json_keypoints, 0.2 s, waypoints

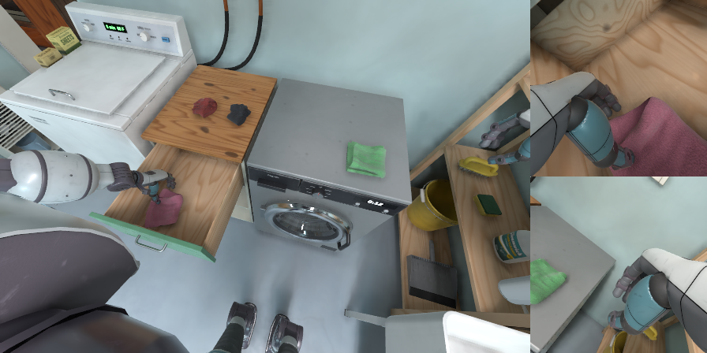R 630 -439 1081, 16 3 -99, 97 18 17, 27, tips 21 34 153, 30 82 154, 6 82 154. L 419 592 644, -18 1 -98, -98 4 18, 76, tips 21 -10 153, 30 -106 154, 6 -106 155. Base. Head 17 58. Camera 139 20 1494, 50 15 -85, 30 -96 0
{"right": {"points": [610.1, -443.1, 1199.5, 607.1, -443.2, 1077.3, 652.4, -434.9, 1085.1], "thumb": [21.3, 34.5, 153.3], "index": [29.9, 81.6, 154.3], "middle": [6.0, 81.5, 154.5]}, "left": {"points": [440.7, 591.5, 761.8, 371.7, 594.2, 652.6, 465.6, 590.3, 635.1], "thumb": [21.5, -10.0, 153.2], "index": [30.0, -105.7, 154.4], "middle": [5.9, -106.2, 154.7]}, "base": [0.0, 0.0, 0.000], "head": [0.300, 1.018]}

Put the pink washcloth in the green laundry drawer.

{"right": {"points": [610.1, -443.1, 1199.4, 607.2, -443.1, 1077.2, 652.3, -434.8, 1085.0], "thumb": [21.3, 34.6, 153.2], "index": [30.0, 81.6, 154.4]}, "left": {"points": [441.8, 590.8, 761.1, 375.3, 593.6, 651.7, 462.9, 590.0, 634.8], "thumb": [21.5, -15.5, 153.2], "index": [30.0, -101.7, 154.4], "middle": [5.9, -102.7, 154.7]}, "base": [-0.1, 0.0, 0.000], "head": [0.298, 1.017]}
